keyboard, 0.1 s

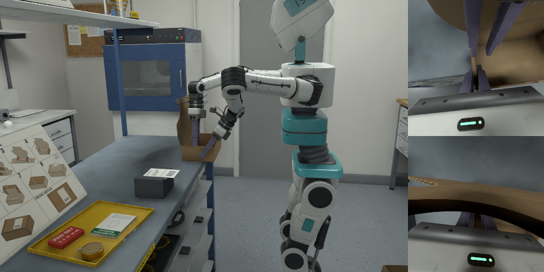R -50 443 1491, -4 99 -16, 19 17 97, 26. L -18 486 1462, -58 81 9, 20 3 98, 12. Base. Camera 1400, -1 26 96, 100 3 0

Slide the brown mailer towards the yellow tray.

R> r3 x1 L> x12
